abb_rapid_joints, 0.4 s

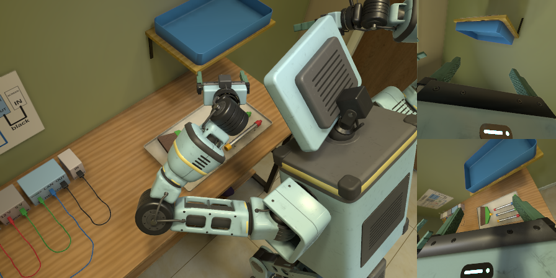R joints 42 143 25 123 -49 40 60, 414 -210 580, 78 25 -57, 1 -92 -39, 110. L joints 112 51 -34 132 76 -77 -135, 436 143 562, 75 -60 -29, 62 78 -3, 110. Torso joints 426. Base. Camera -64 697 1285, 40 -43 -81, -66 -74 6
T_ROB_R: MoveAbsJ [41.6,143.2,25.3,123.3,-48.8,40.1,60.2], vmax, fine, tool0;
T_ROB_R: g_MoveTo 110.0;
T_ROB_L: MoveAbsJ [112.4,50.7,-34.1,132.1,76.4,-76.6,-135.3], vmax, fine, tool0;
T_ROB_L: g_MoveTo 110.0;
Set_torso [426.2];
Set_base [0.0,0.0,0.0];

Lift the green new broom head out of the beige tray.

T_ROB_R: MoveAbsJ [41.3,143.8,25.7,123.1,-48.7,39.9,60.5], vmax, fine, tool0;
T_ROB_L: MoveAbsJ [111.9,51.3,-33.7,132.1,76.8,-76.3,-135.8], vmax, fine, tool0;
Set_base [-8.2,-28.8,3.4];
